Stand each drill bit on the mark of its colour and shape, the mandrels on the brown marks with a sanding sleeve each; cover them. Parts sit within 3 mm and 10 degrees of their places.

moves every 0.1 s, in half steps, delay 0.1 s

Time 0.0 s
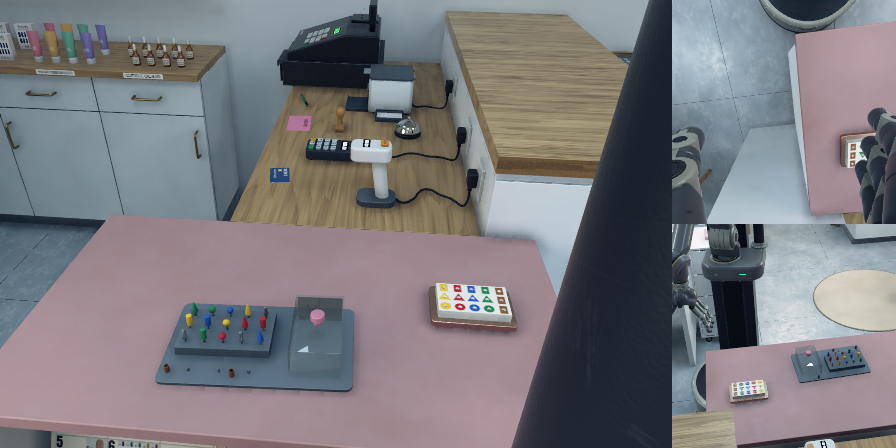C533 R613611390500600500404500527152t500408676i530590678m500590678r470590678e577483320

hold
Ri500503499r500503499
Ri500513494r500513494
Ri500520490r500520490
Ri500528483r500528483
Ri500521485r500521485
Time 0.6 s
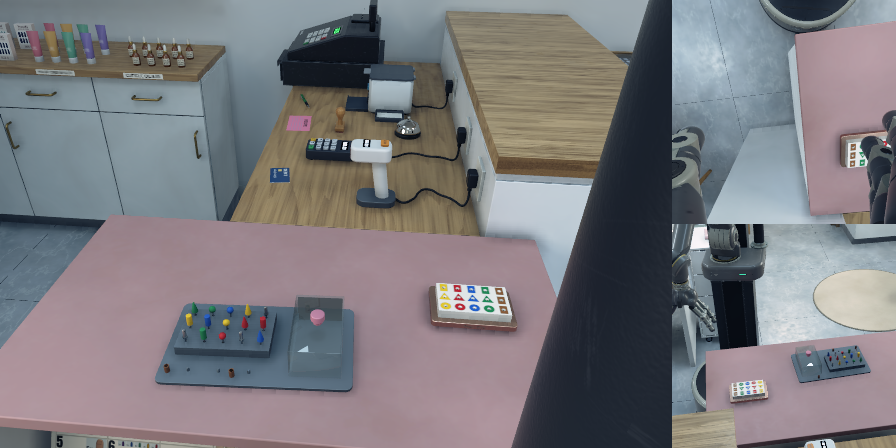C533 R613611390500600500404500527152t500407676i530611668m500590678r470611668e577483320

Ri500511491r500511491
Ri500505496r500505496
hold
Rt500501500i500507494m500499500r500507494
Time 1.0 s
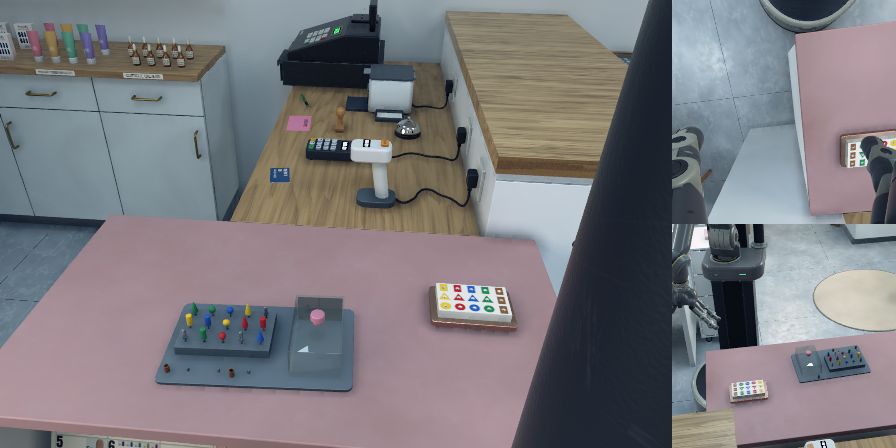C533 R613611390500600500404500527152t500407676i530620661m500590678r470620661e577483320

R492500505t500509500m500491500
R481500512500496500500t500512500m500488500
R462500524500494500500t500511499m500489499
R446500536500492500500t500509499m500490499
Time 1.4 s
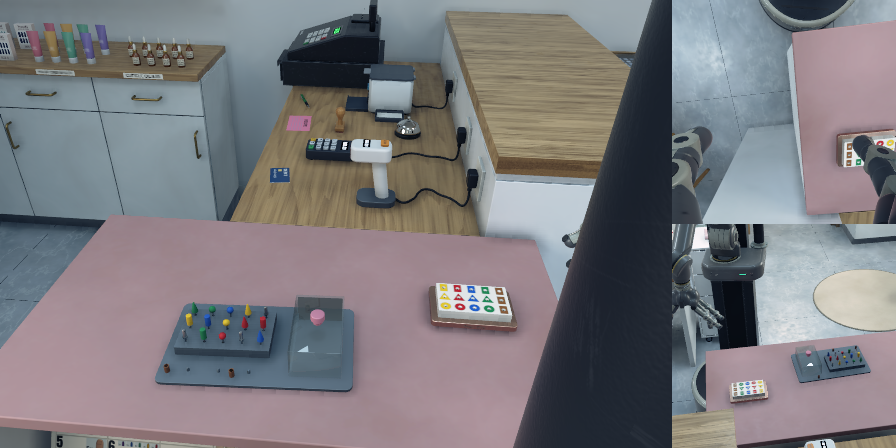C533 R608611393500600500403500525136t500419676i530625657m500578678r470625657e576484321

R433500546500490500500t500507500m500489500
R421500553500488500500t500507500m500488500
R416500556500486500500t500507500m500488500
R414500556500486500500t500507500m500488500
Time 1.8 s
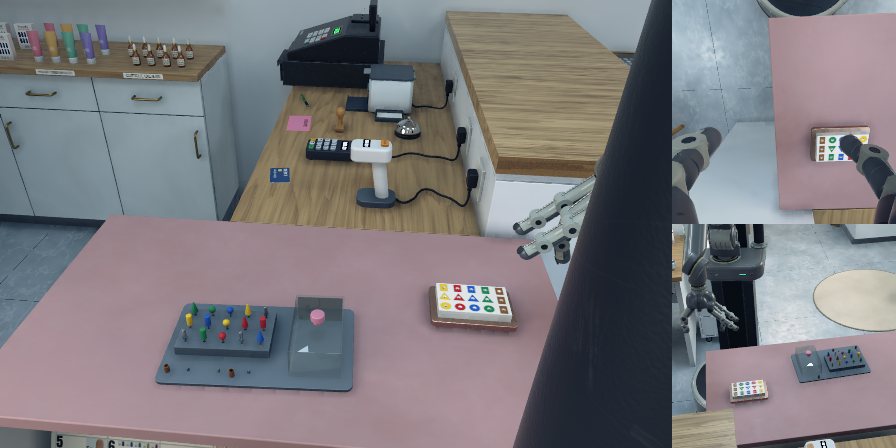C533 R592611404500600500401500516114t500427676i530625657m500564678r470625657e572485326

R414500556500486500500t500508500m500488500
R416500558502486500500t500508500m500488500
R416502558502488500500t500509500m500488500
R414500558500488502500t500509500m500488500
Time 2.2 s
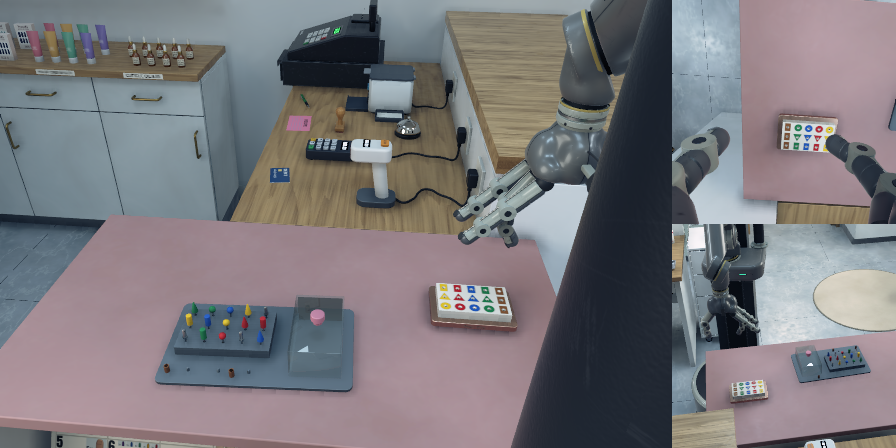C533 R573612417501600500400501506091t500435676i530625657m500549678r470625657e567489334

R416502558500486502500t500510499m500488500
R416506558502486500500t500510500m500488500
R416510556502486500500t500510500m500488500
R416514556500488500500t500510500m500488500
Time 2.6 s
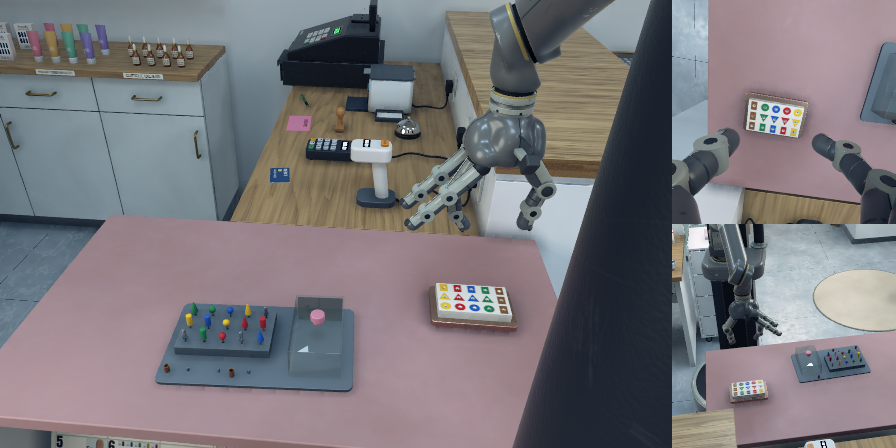C533 R554613430500600500400500496066t500446676i530625657m500535678r470625657e562496344

R418522555500488500500t500511500m500488500
R417532553502486502500t500512500m500488500
R425540549502486502500t500512500m500495500
R436548541502488500500t500512500m500495500
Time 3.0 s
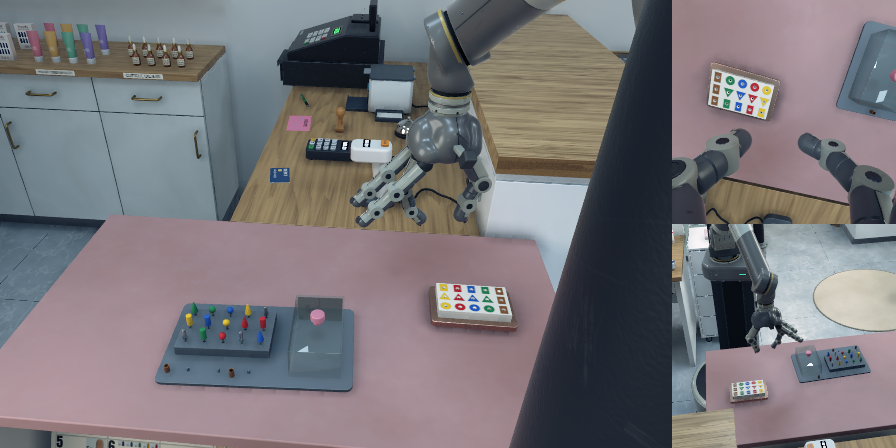C533 R536619441500600499401500486040t500459676i530625657m500522678r470625657e555507355

R453554533502490500500t500513500m500496500
R468556524502490502500t500513500
R479552514502492502500t500513500
R491544507502494500500t500504499i500499500m500494498r500499500e487522513
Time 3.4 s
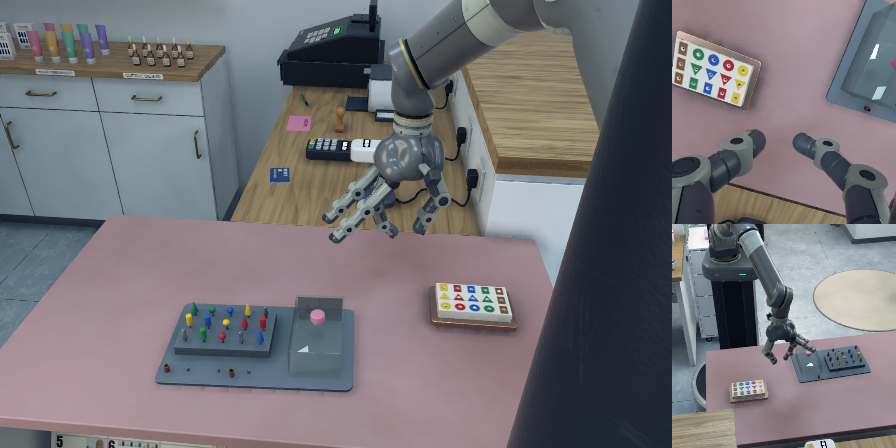C533 R528631447500600499402500479022t500473676i530625657m500518678r470625657e551517363

R496532502502496500500t500511496i500497503m500481493r500497503
R498522500t500503499i500500499m500497499r500500499
R502512500t500510497i500496503m500491496r500496503
Rt500500502i500501499m500511504r500501499
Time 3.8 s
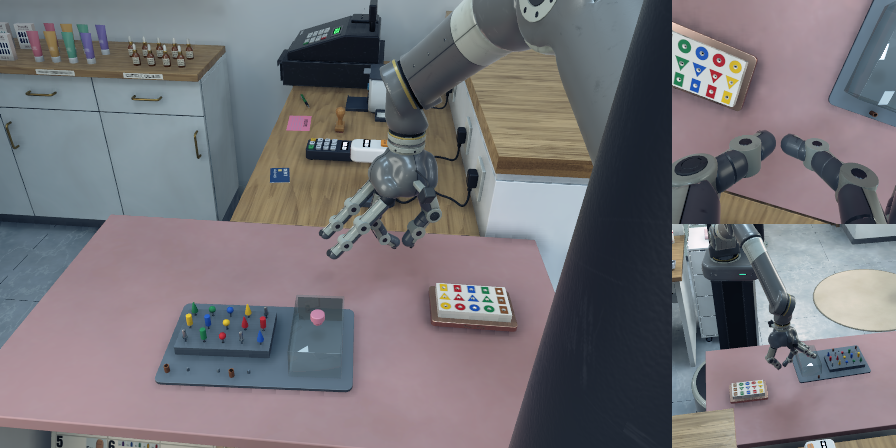C533 R528637448500600500403500477005t500480674i530620661m500509675r470620661e550519364

R500500500i500503497r500503497
Ri500507494r500507494
hold
B501500504
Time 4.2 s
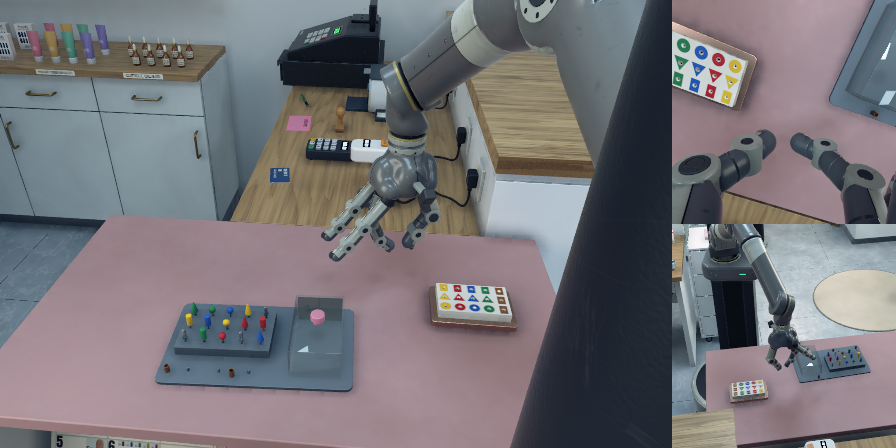C533 R528637448500600500403500477015t500480676i530623659m500517678r470623659e550519364

B503500515
B506500530
R496500498500498500500 B509500544
R496500498 B511501556
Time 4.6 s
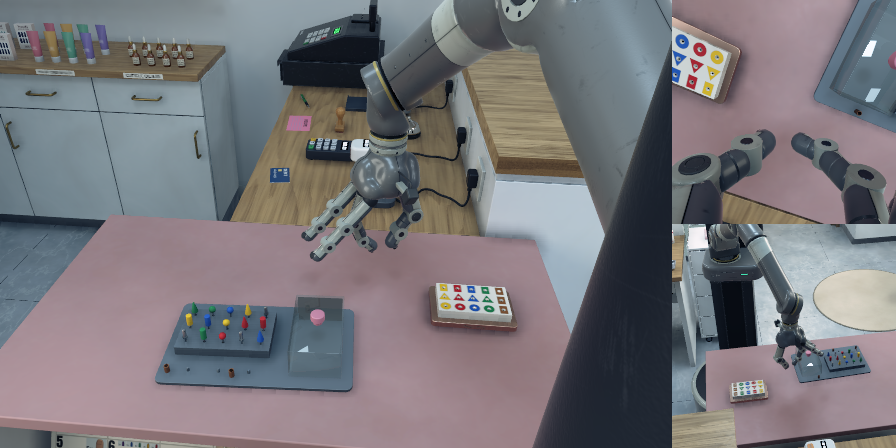C533 R513637447500600500405500469015t500479676i530625657m500518678r470625657e543519366

B513501564
R498500500 B514501569
R498500500 B515501571
B515501570
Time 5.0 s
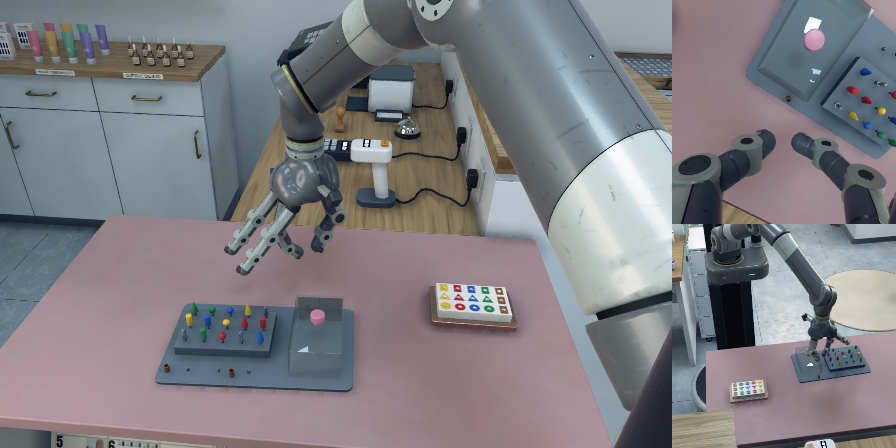C533 R478637441500600500414500449015t500479676i530625657m500518678r470625657e523519368

B514501565
B512501558
B509501548
R504500502 B507500535
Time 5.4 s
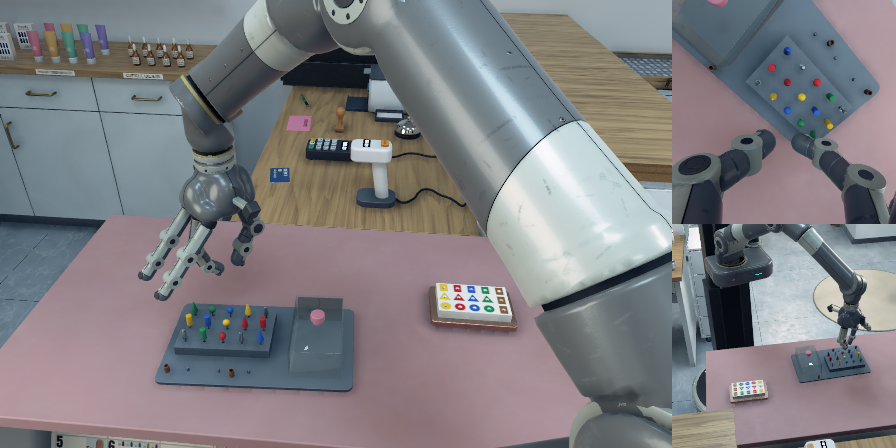C533 R449637430500600500424500435015t500479676i530625657m500518678r470625657e507519366

B504500520
R504500504
R504498502
hold
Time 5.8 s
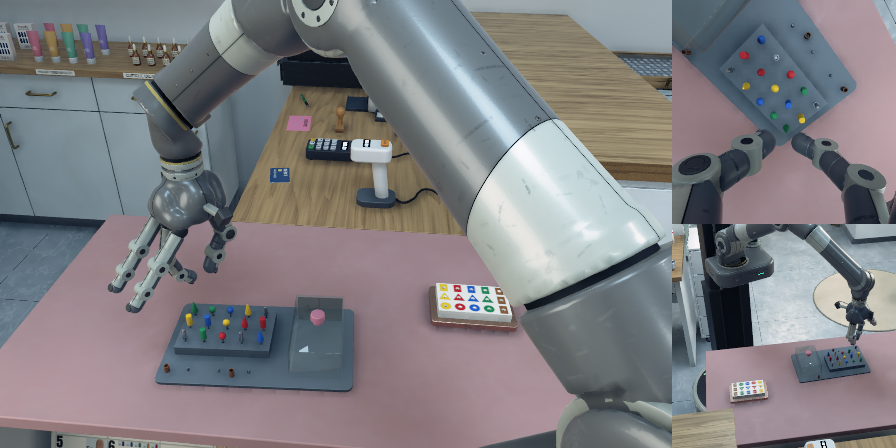C533 R444637427500600500426500432015t500480676i530625657m500518678r470625657e504519365

R500500500
hold
hold
hold
R489502495
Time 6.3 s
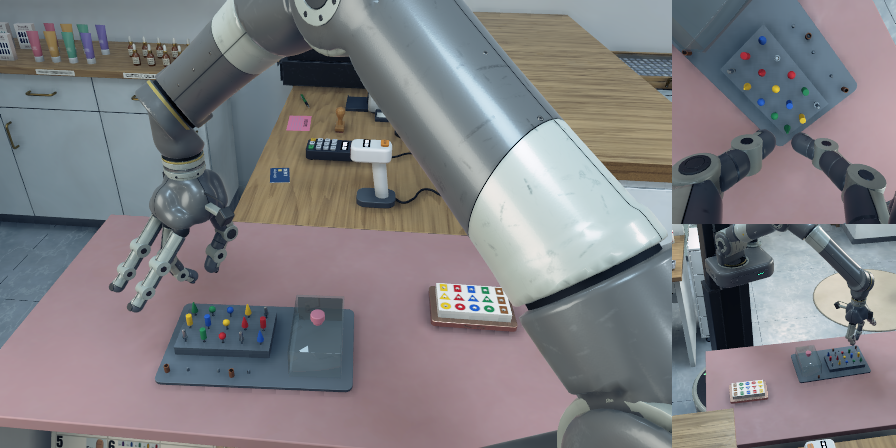C533 R444637427500600500426500432015t500480676i530625657m500518678r470625657e504519365

R477508491498500502500
R471526489496500504500
R473544491494500505500
R479552492494500505500
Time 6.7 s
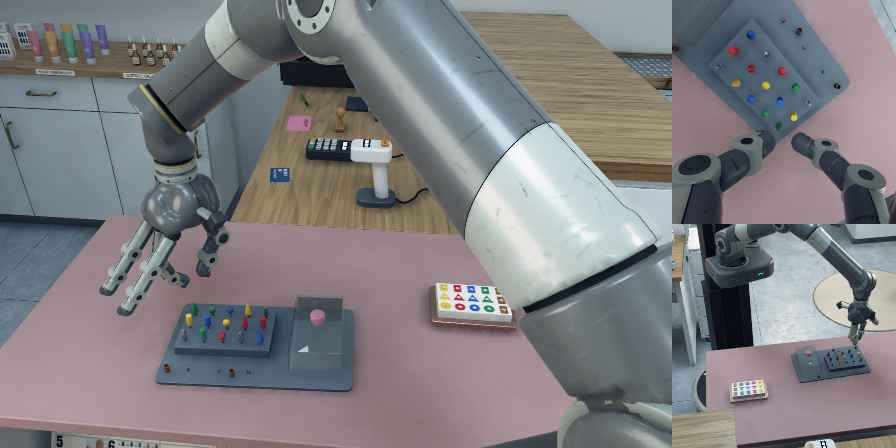C533 R440641425498600498426498432015t500480676i530625657m500518678r470625657e502524367

R487550495497500506500
R496542498
R500534500498500502500
R500524500
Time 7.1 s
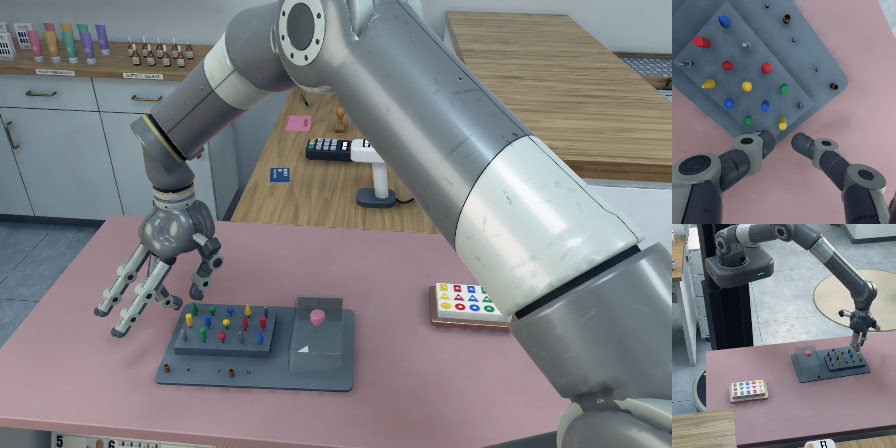C533 R437651425496600496426494432015t500480676i530625657m500518678r470625657e500530370

R500514500
hold
hold
R500500500
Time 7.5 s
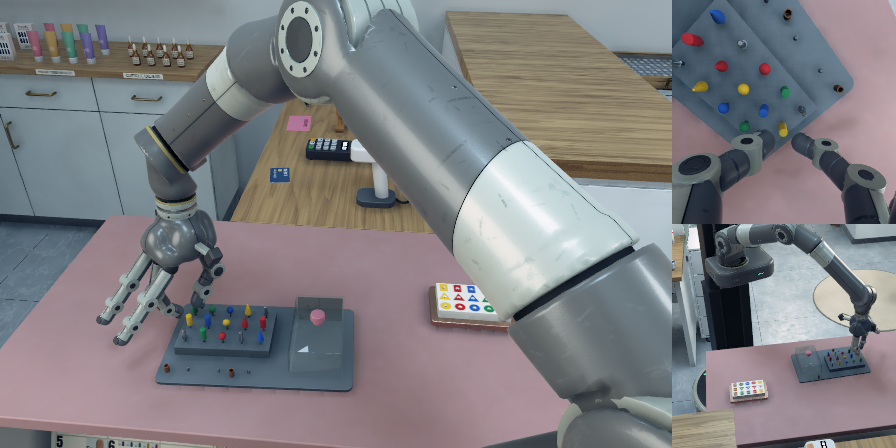C533 R437654425495600495427493432015t500480676i530625657m500518678r470625657e500531370

hold
R500502500
R500508500
R500516500500500502500
R500522500
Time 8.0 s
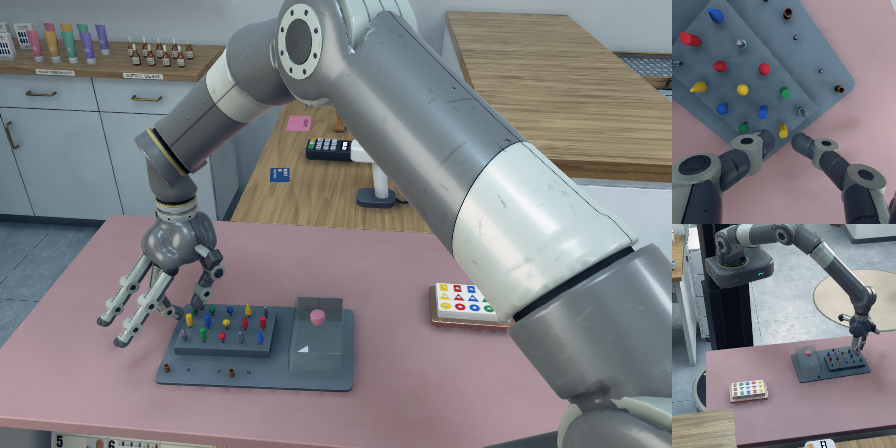C533 R437656425495600495427493432015t500480676i530625657m500518678r470625657e500533371

R500522500
R500518500
R500512500
R500506500
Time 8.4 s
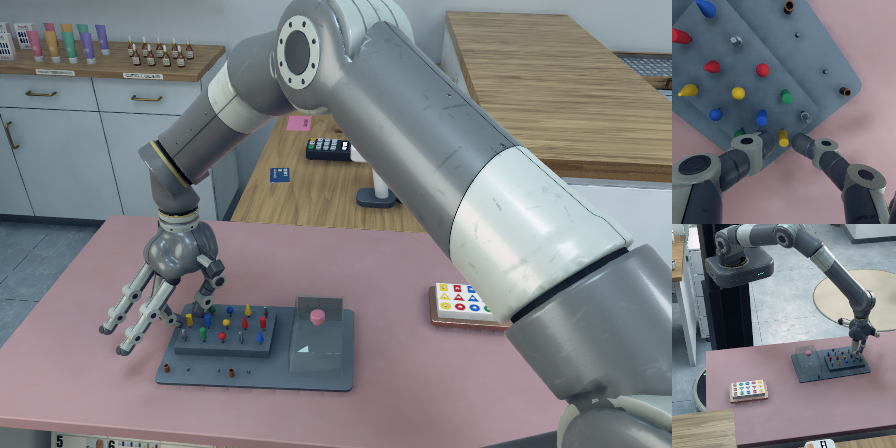C533 R437660425494600495427493432015t500480676i530625657m500518678r470625657e500535372

hold
hold
Rt500505500m500496500
Rm500495500
Rt500506500m500495500
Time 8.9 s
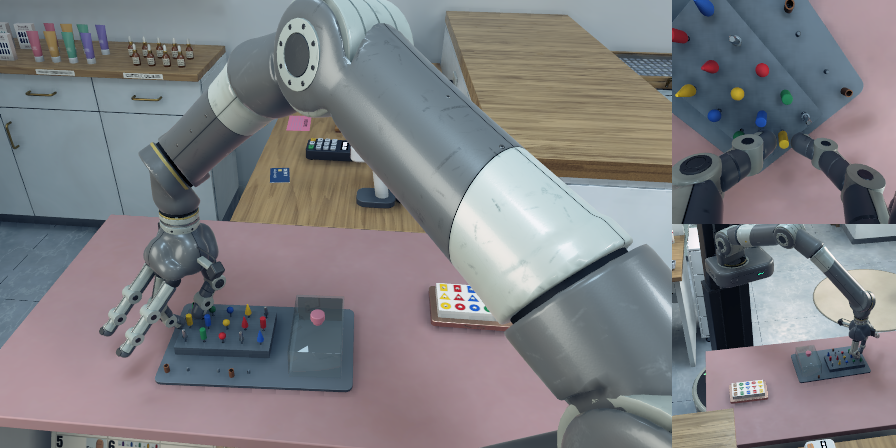C533 R437660425494600495427493432010t500482676i530625657m500515678r470625657e500535372

Rt500506500m500494500
Rt500502499m500497499
Rt500504498i500498502m500492496r500498502
Rt500506496i500493506m500488494r500493506
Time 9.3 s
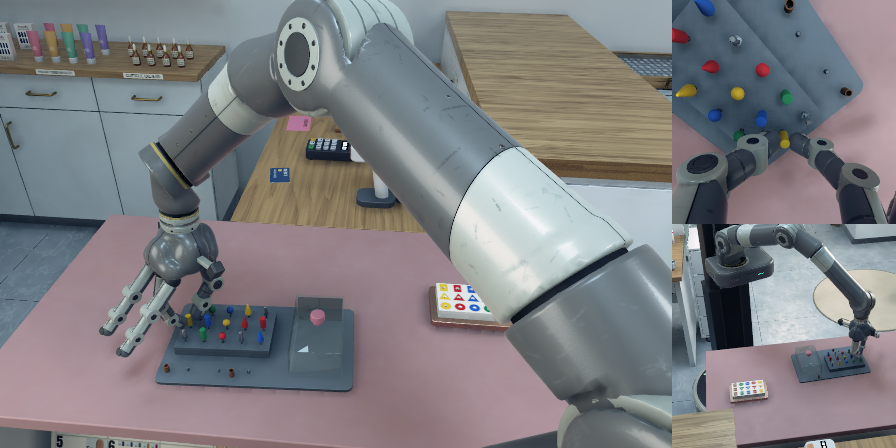C533 R437660425494600495427493432006t500484676i530625657m500514679r470625657e500535372

Rt500507496i500490508r500490508
R502496500t500508497i500491507m500488495r500491507
R502484500i500492506r500492506
R502466500i500492505r500492505
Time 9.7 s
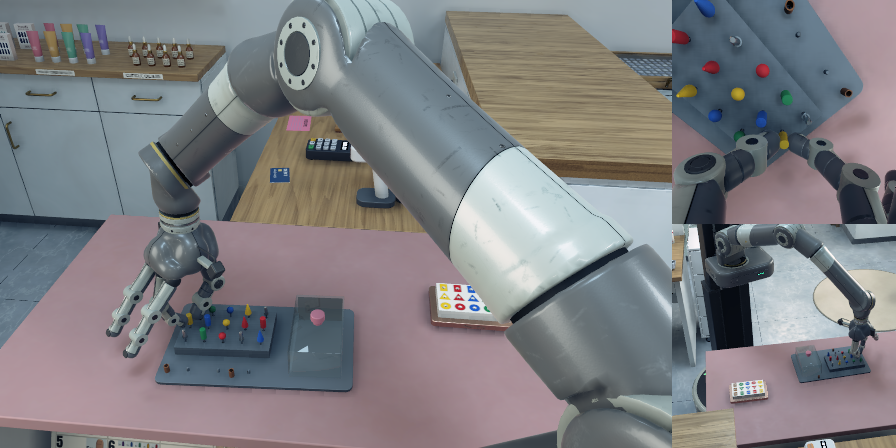C533 R437659425494600495427493432005t500485676i530614666m500513678r470614666e500534372

R510446503i500492505r500492505
R527432507500502500500i500492505r500492505
R558440514i500492505r500492505
R587458519i500492504r500492504
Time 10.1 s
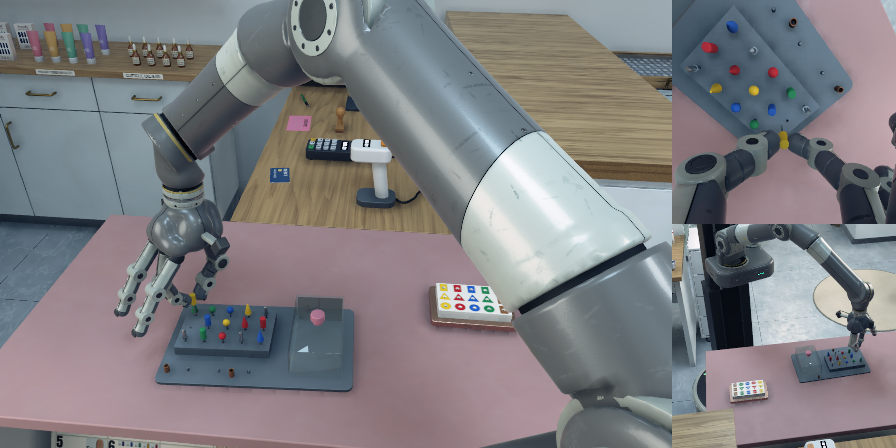C533 R443646426494600496426493433005t500485676i530604672m500513678r470604672e506524370

R601480523498502498500
R605492524
R605498524i500496502r500496502
R607498524500502500500
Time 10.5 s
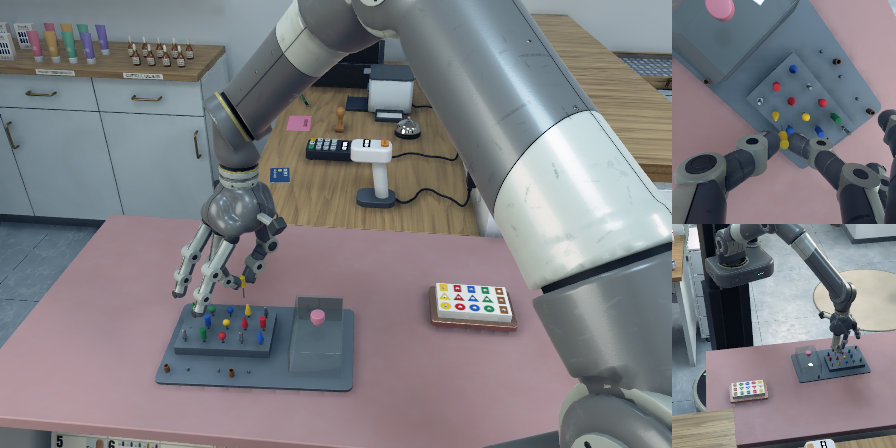C533 R466643431494600495426493434005t500485676i530598675m500513678r470598675e519516371

R607500524
R605500524
R605500524500502498500e549486503
R605500524e547488503
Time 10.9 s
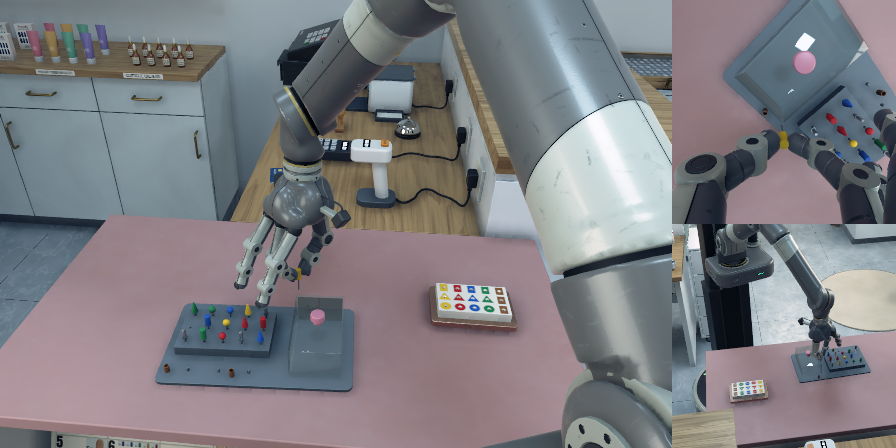C533 R490643437494600496425493435005t500485676i530595676m500513678r470595676e532512372

R605500522e551492504
R605500524500502500500e553496504
R607500524e553498504
R605500522498502498500
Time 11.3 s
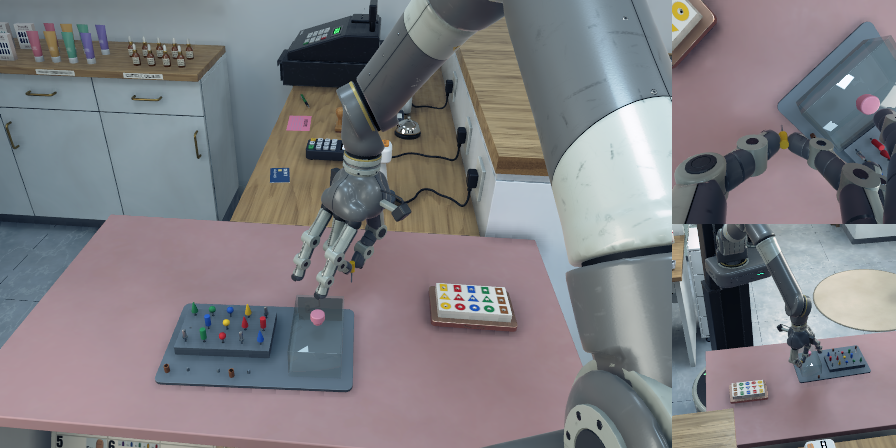C533 R513643442494600496424493435005t500485676i530595676m500513678r470595676e544511373

R605500522
R605500524500502500500
R603500523
R595502522500502500500
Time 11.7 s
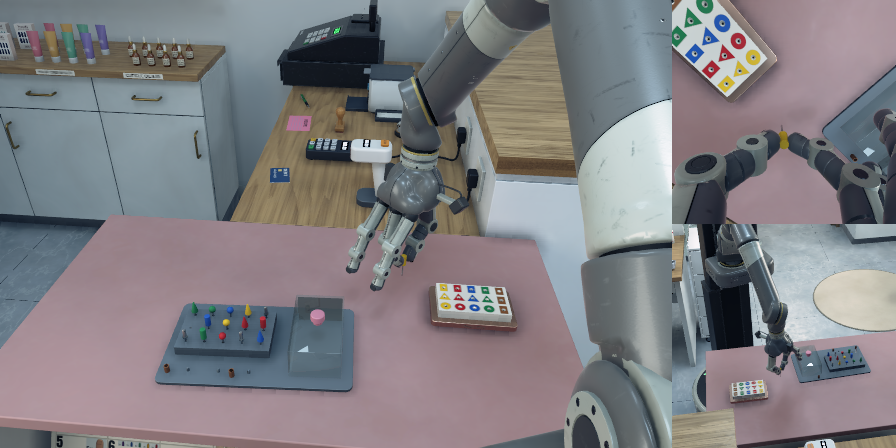C533 R536643447494600495423493436005t500485676i530595676m500513678r470595676e555512374

R583508519
R568514517
R545524509502502498500
R525532505
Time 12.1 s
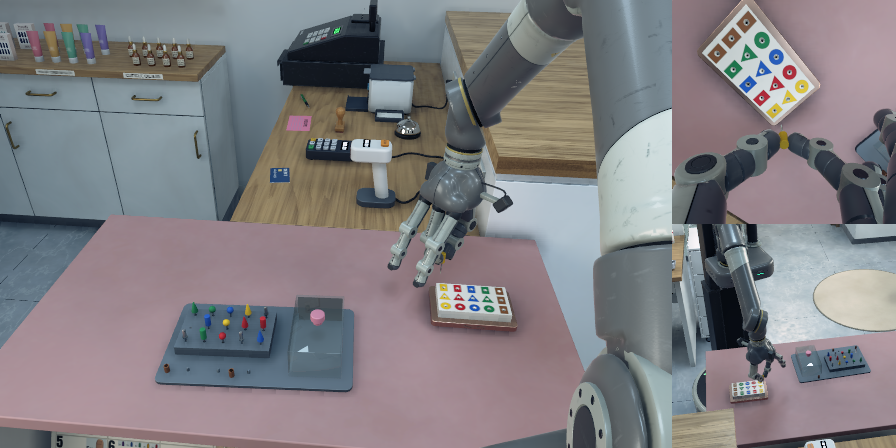C533 R551646450494600495422493437005t500485676i530595676m500513678r470595676e562516376

R508530501
R502520502500500500500
R500510500
hold
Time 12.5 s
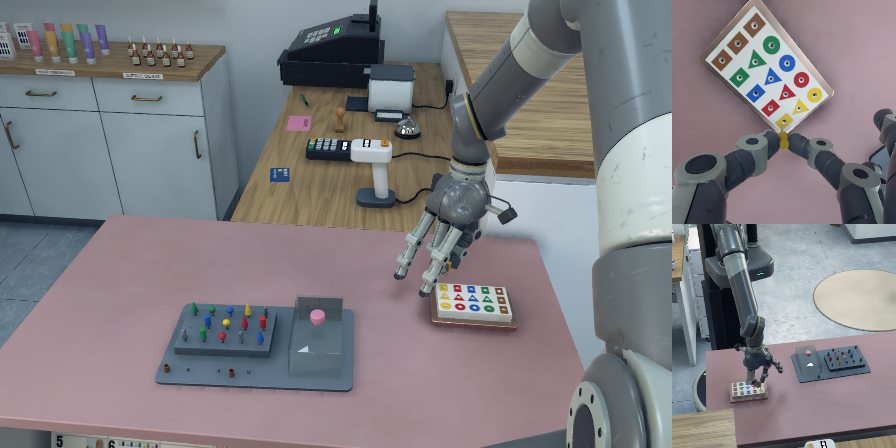C533 R552651450495600495422493437005t500485676i530595676m500513678r470595676e563519378

R498500498
hold
hold
R498498498
R495498494
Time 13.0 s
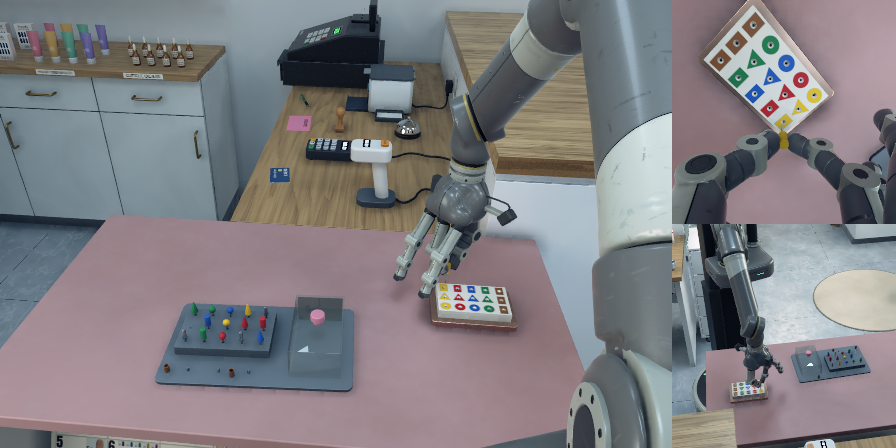C533 R552651450495600496422493437005t500485676i530595676m500513678r470595676e563519378

R495502494
R498508498
R500516500
R502520500
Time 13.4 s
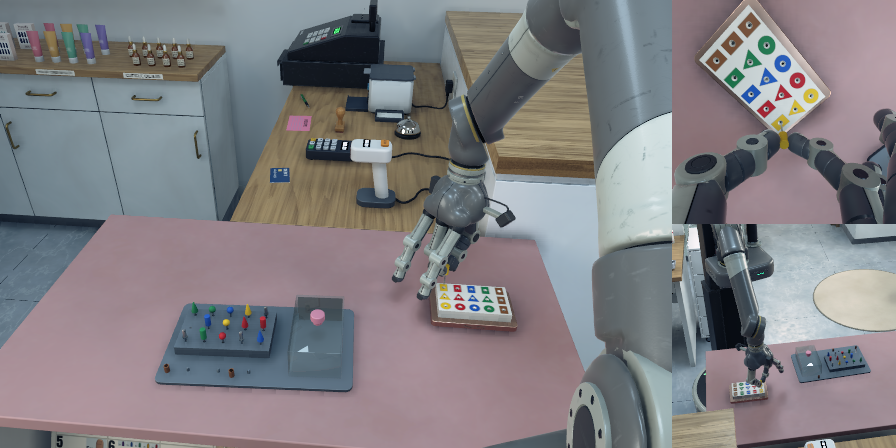C533 R551652449495600496422493437005t500485676i530595676m500513678r470595676e563519378

R500520500
R500518500
R500516500
R500512500
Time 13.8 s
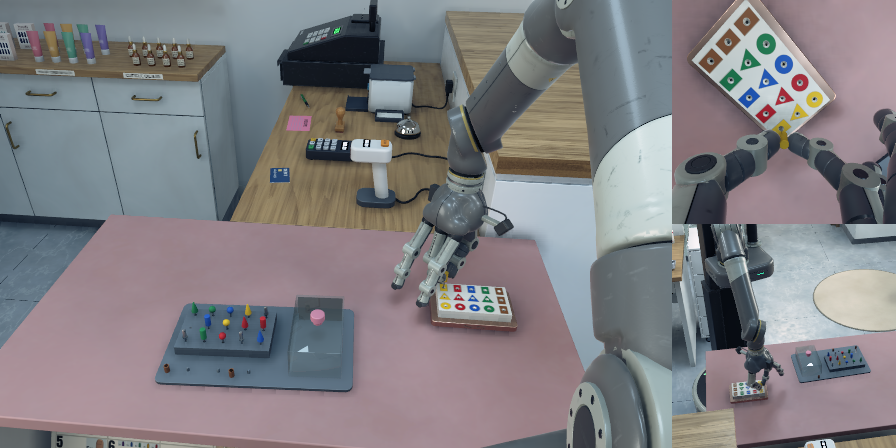C533 R552657449495600495422493437005t500485676i530595676m500513678r470595676e563522380

hold
hold
hold
Rt500504498m500494498
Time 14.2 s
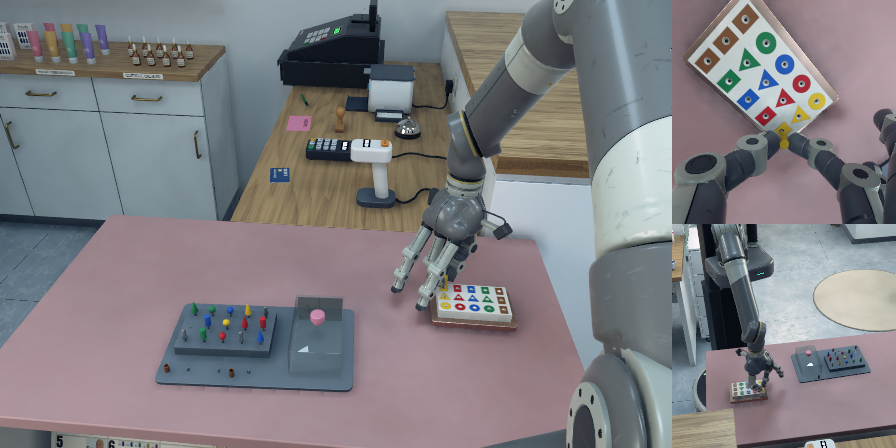C533 R551658450495600496422493437005t500485676i530595676m500513678r470595676e563522380

Rt500501500m500499500
Rt500498500m500501500
Rt500497500m500502500
Rt500496500m500503500
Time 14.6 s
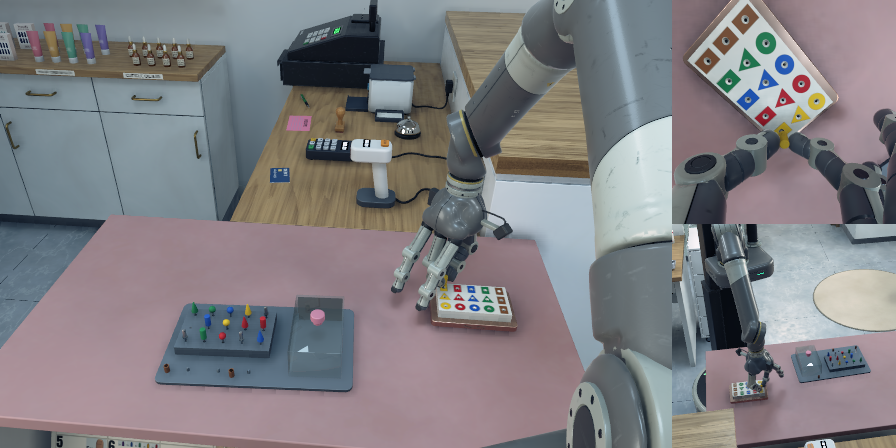C533 R551658449495600496422493437008t500483676i530595676m500514678r470595676e563522380

hold
Ri500508496m500503500r500508496
Ri500517491r500517491
Ri500522486r500522486
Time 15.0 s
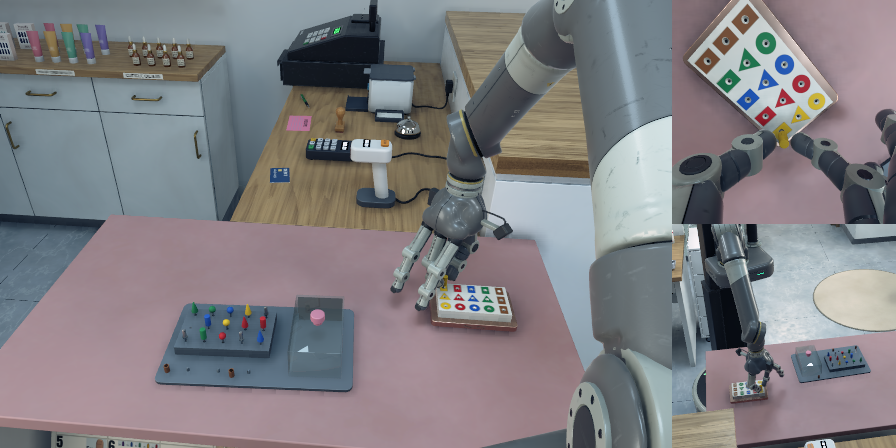C533 R551658449495600496422493437015t500480676i530603673m500518678r470603673e563522380

Ri500519487r500519487
R502492500i500512491r500512491
R502478500i500507494r500507494
R490460499i500504497r500503497
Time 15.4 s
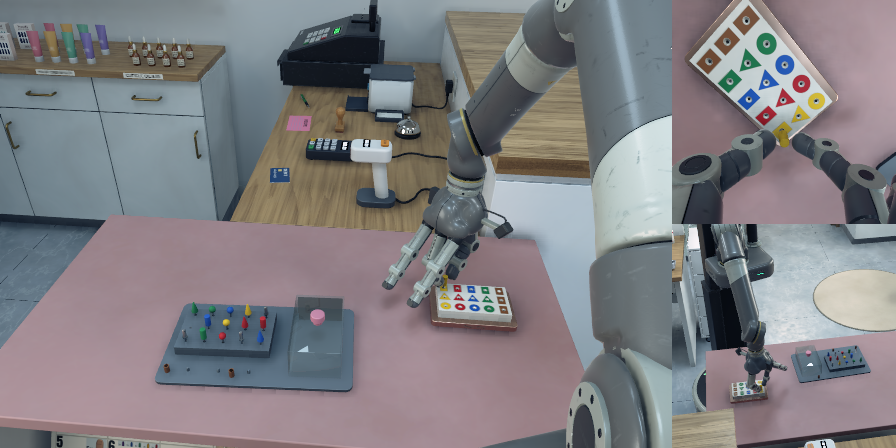C533 R552655450495600496422493437015t500480676i530622659m500518678r470622659e563521379

R471448495i500503497r500503497
R445452490502498500500i500503497
R416472485
R398488483500498498500r500505496e439486495
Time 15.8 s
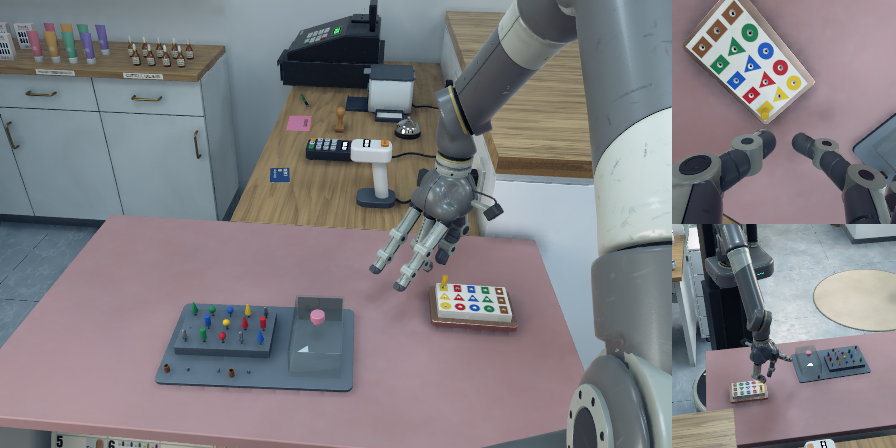C533 R540646448495600497423494437015t500480676i530624657m500518678r470621660e557514375

R393498482500498498500e433492497
R393500482502498498500r500503497
R395500481
R395498481500498498500
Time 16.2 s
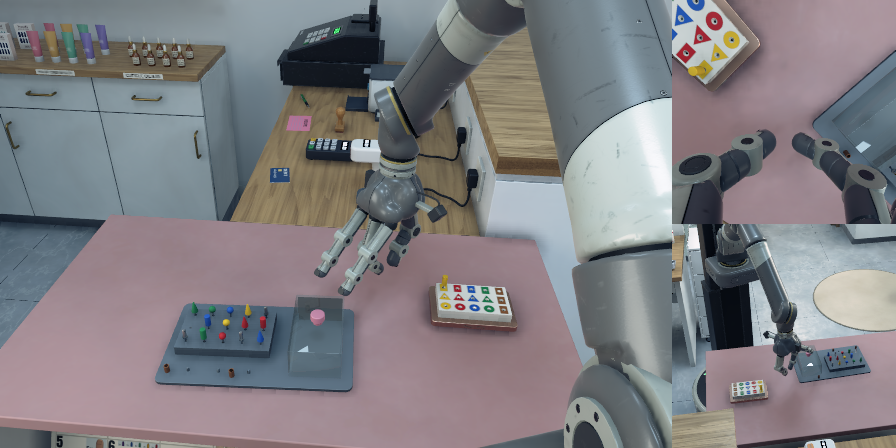C533 R517646444496600497423495436015t500480676i530625657m500518678r470625657e543513374

R393500482
R394500484502498500500
R394500484502498500500
R395498481502498500500
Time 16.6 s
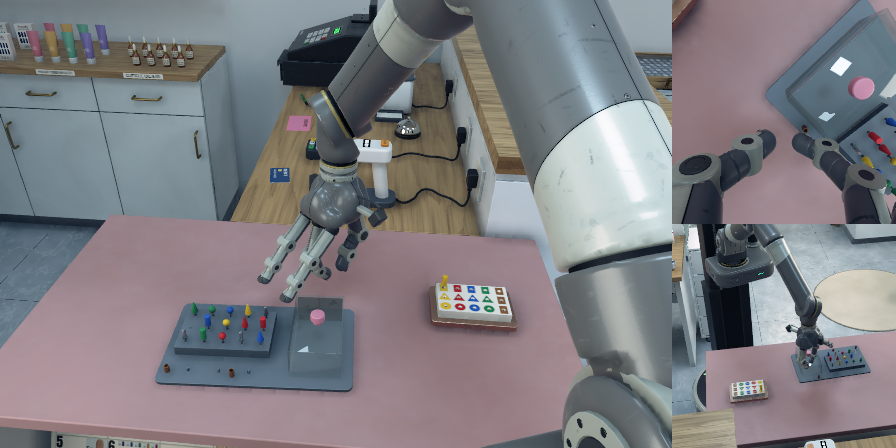C533 R493646440497600498424497435015t500480676i530625657m500518678r470625656e531515374

R395498481502498500500
R395500481502498498500
R393500482502498498500
R396500483502498500500
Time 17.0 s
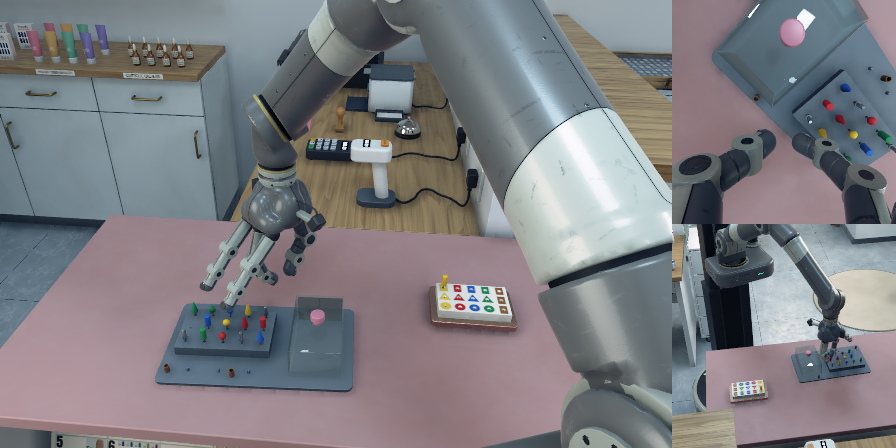C533 R470646436499600499425498434015t500480676i530625657m500518678r470625656e517519372

R403500483502498500500
R414504485
R424512486502498500500
R443522490
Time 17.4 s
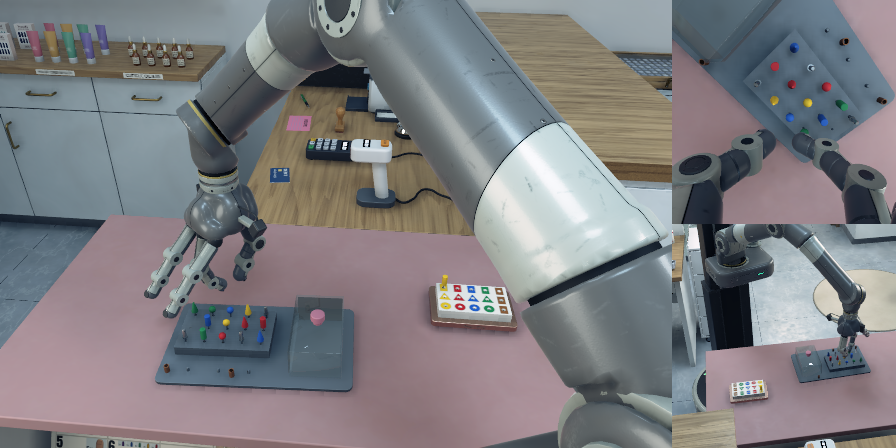C533 R450647433500600500426500433015t500480676i530625657m500518678r470625656e506525371

R463528494
R484530498
R494524499
R500512500
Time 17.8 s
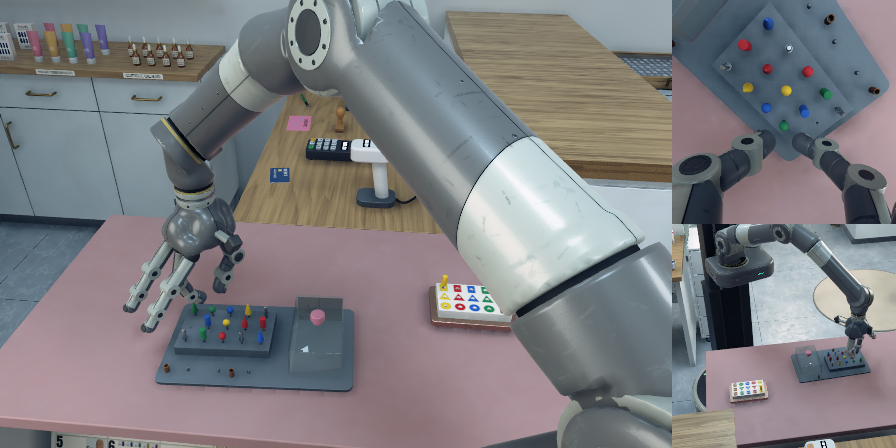C533 R445653432500600500426500433015t500480676i530625657m500518678r470625656e502531371

R500504500
hold
hold
hold
R502510502
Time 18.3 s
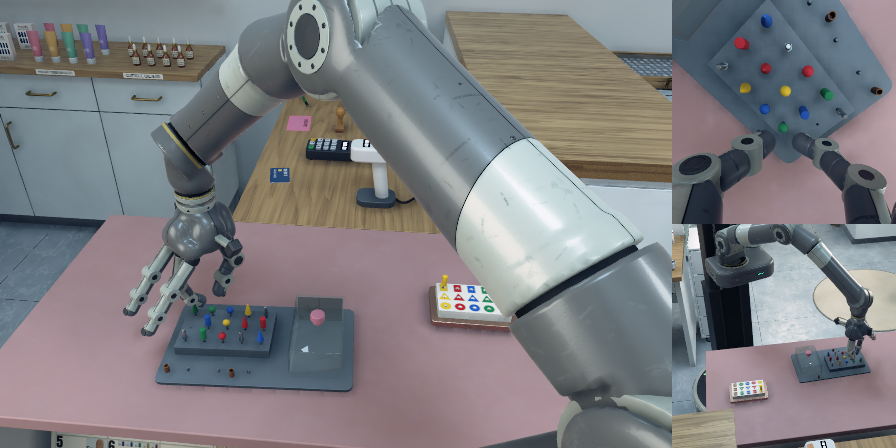C533 R445654432499600500426500433015t500480676i530625657m500518678r470625656e502531371

R502522502
R500532502
R500532500
R500524498
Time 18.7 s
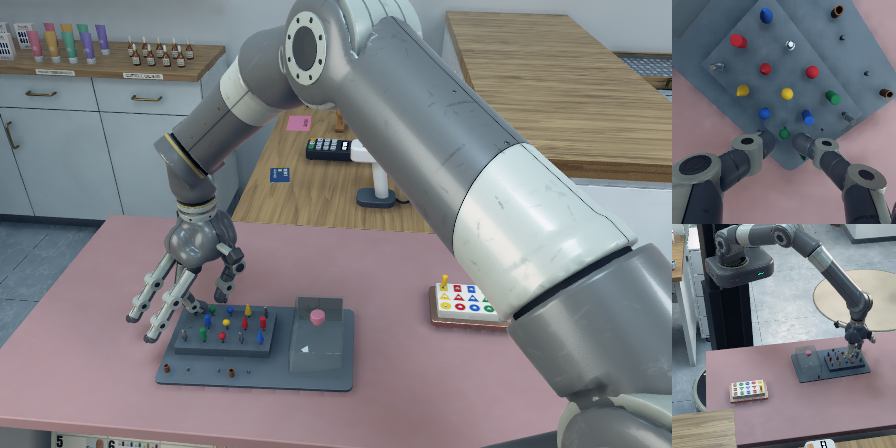C533 R445660432500600500426500433015t500480676i530625657m500518678r470625656e501535373

R500516500500498500500
R500508500
hold
hold
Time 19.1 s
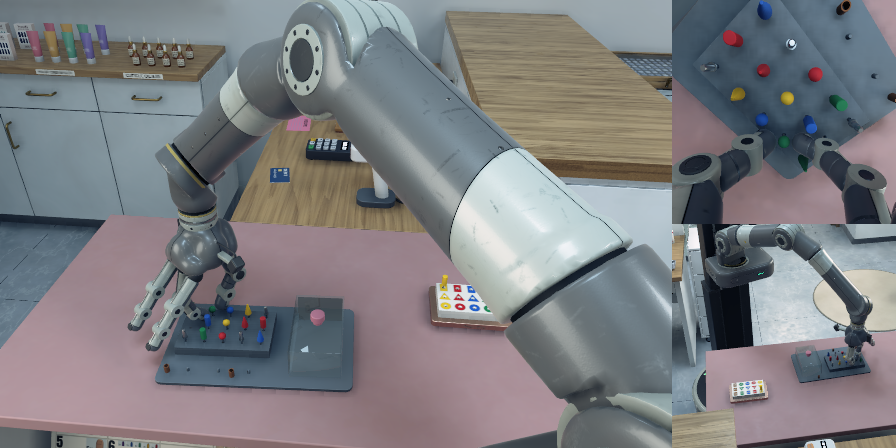C533 R445662432500600500427500432015t500480676i530625657m500518678r470625656e501536373

hold
Rt500506500m500494500
hold
Rm500494500
Rt500502499m500497498r500499501
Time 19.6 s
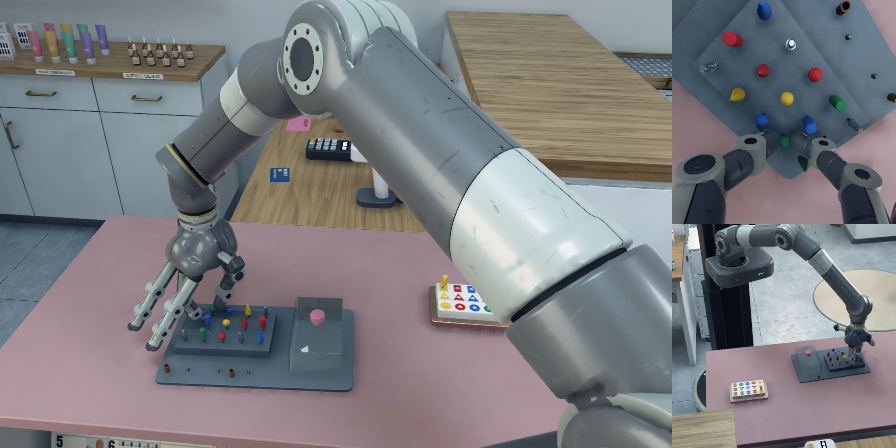C533 R445662432500600500427500432009t500483677i530625657m500515679r470625656e501536373

Rt500504498i500497503m500492496r500496503
Rt500507497i500493506m500488495r500493506
R500492500t500508497i500493506m500487495r500493506
R500476500i500492506r500492506
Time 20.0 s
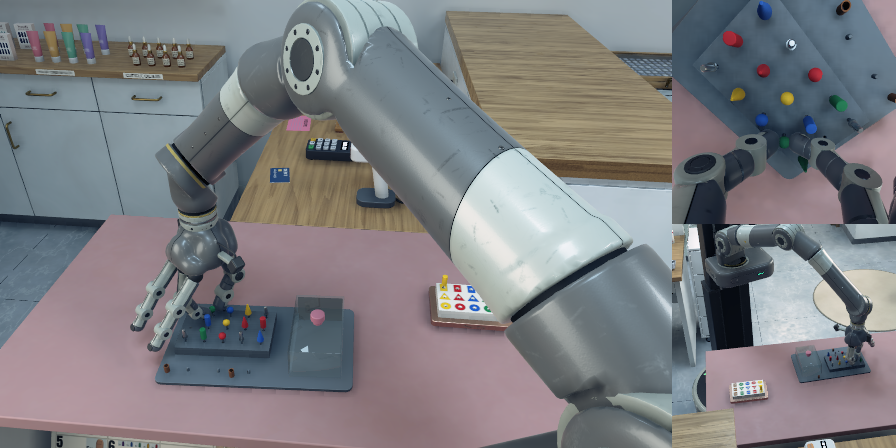C533 R445661432500600500427500432007t500483676i530619662m500514678r470619661e501536373

R506456499500502500500i500492506r500492506
R514436500500504500500t500508497i500492506r500492506
R536436502500508500500i500492505r500492505
R569448502500510498500i500492505r500492505e537440486
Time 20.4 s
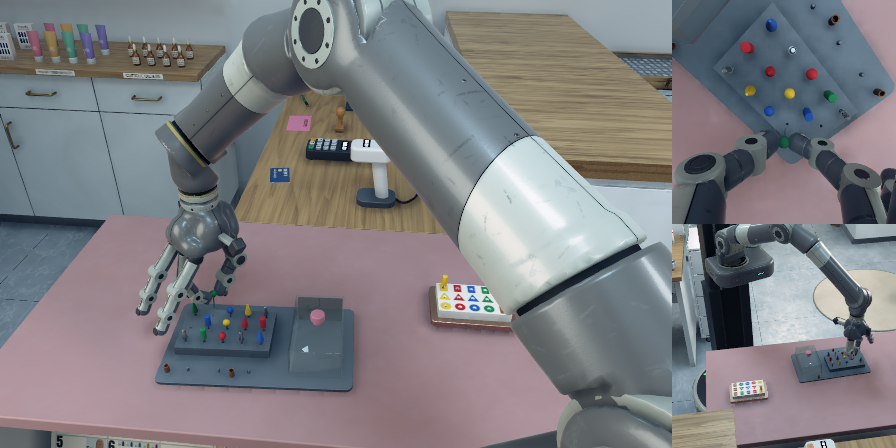C533 R449650432499600501424500434007t500483676i530610669m500514678r470610668e505526371

R595468501498510498500i500492505r500492505e547444491
R605484502498512500500i500492505r500492505e554452496
R607496504498512500500r500492504
R605500502500510500500
